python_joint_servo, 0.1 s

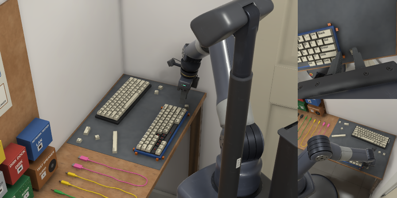R joints 19 49 80 9 47 -64, 553 -146 54, 10 9 -99, 62 -78 0, 28. Torso joints 497. Base. Camera -745 835 1252, 68 -43 -59, -54 -84 -2
arm.servo_j([0.340, 0.857, 1.399, 0.161, 0.821, -1.115])
arm.gripper.move(0.028)
torso.move(0.497)
base.move(0.000, 0.000, 0.000)

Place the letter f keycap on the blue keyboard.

arm.servo_j([0.361, 0.894, 1.342, 0.170, 0.869, -1.330])
